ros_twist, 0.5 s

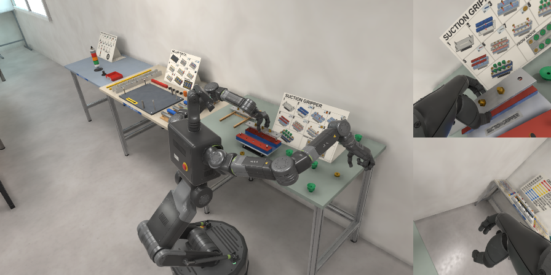R 523 -608 1072, 0 0 -100, 60 -80 0, 46, tips 15 16 124, 23 77 125, 6 78 126, -10 40 66, -22 39 60. L 499 26 973, 0 0 -100, -98 -18 0, 39, tips 14 -18 124, 24 -73 125, 6 -73 126, -10 -43 56, -22 -42 51. Base. Camera -577 -1288 2066, 39 74 -55, 85 -52 -11

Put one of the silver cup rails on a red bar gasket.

right_twist: {linear: {x: 0.000, y: 0.000, z: 0.000}, angular: {x: 0.00, y: 0.00, z: 0.00}}
right_gripper: {position: 0.046}
right_thumb: {thumb_x: 0.000, thumb_y: 0.000, thumb_z: 0.000}
right_index: {index_x: 0.000, index_y: 0.000, index_z: 0.000}
right_middle: {middle_x: 0.000, middle_y: 0.000, middle_z: 0.000}
right_ring: {ring_x: 0.000, ring_y: 0.000, ring_z: 0.000}
right_little: {little_x: 0.000, little_y: 0.000, little_z: 0.000}
left_twist: {linear: {x: 0.000, y: 0.000, z: -0.013}, angular: {x: 0.00, y: 0.00, z: 0.00}}
left_gripper: {position: 0.024}
left_thumb: {thumb_x: 0.000, thumb_y: 0.000, thumb_z: 0.000}
left_index: {index_x: 0.000, index_y: 0.000, index_z: 0.000}
left_middle: {middle_x: 0.000, middle_y: 0.000, middle_z: 0.000}
left_ring: {ring_x: 0.000, ring_y: 0.000, ring_z: 0.000}
left_little: {little_x: 0.000, little_y: 0.000, little_z: 0.000}
cmd_vel: {linear: {x: 0.000, y: 0.000}, angular: {z: 0.000}}
